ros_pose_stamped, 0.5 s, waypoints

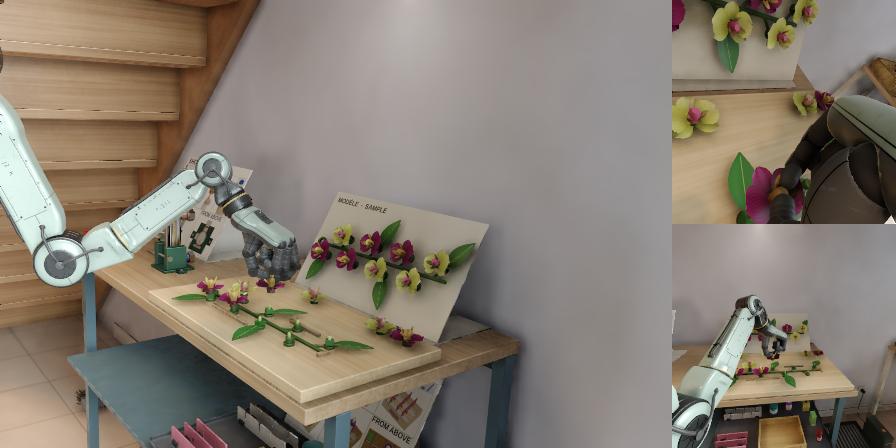R 646 -38 98, 1 0 -100, 86 -51 1, 1, tips 22 41 129, 25 67 131, 8 54 76, -13 52 68. Camera 424 -1309 481, 26 95 -19, 96 -26 5
pose: {position: {x: 0.6464, y: -0.0379, z: 0.0983}, orientation: {x: 0.869, y: 0.494, z: 0.004, w: 0.003}}
gripper: {position: 0.0008}
thumb: {thumb_x: 0.0223, thumb_y: 0.0409, thumb_z: 0.1290}
index: {index_x: 0.0245, index_y: 0.0673, index_z: 0.1310}
middle: {middle_x: 0.0082, middle_y: 0.0543, middle_z: 0.0759}
ring: {ring_x: -0.0135, ring_y: 0.0516, ring_z: 0.0676}

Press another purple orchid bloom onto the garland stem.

pose: {position: {x: 0.6420, y: -0.0388, z: 0.0943}, orientation: {x: 0.869, y: 0.494, z: 0.000, w: 0.000}}
gripper: {position: 0.0004}
thumb: {thumb_x: 0.0222, thumb_y: 0.0439, thumb_z: 0.1269}
index: {index_x: 0.0246, index_y: 0.0643, index_z: 0.1291}
middle: {middle_x: 0.0082, middle_y: 0.0533, middle_z: 0.0789}
ring: {ring_x: -0.0135, ring_y: 0.0507, ring_z: 0.0705}
